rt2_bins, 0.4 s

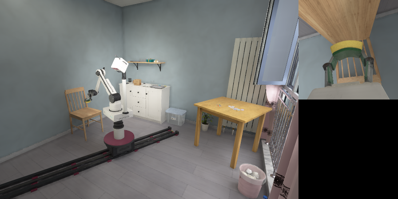R 198 -783 706, 15 -66 -74, 98 22 0, 71. Base. Camera 951 1947 1507, -60 -75 -29, -78 62 0

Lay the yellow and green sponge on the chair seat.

0 126 126 128 127 129 126 113 128 128 128
